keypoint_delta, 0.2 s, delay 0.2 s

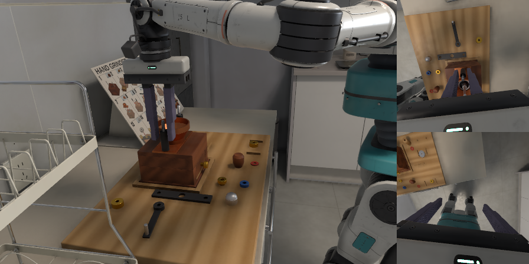R 302 68 1003, 0 100 0, 58 0 81, 128. L -91 260 632, 0 100 0, -98 0 22, 26. Base. Camera 415, -2 38 93, 100 5 0

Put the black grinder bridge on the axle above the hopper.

L502461499500500500500500499 B500500500
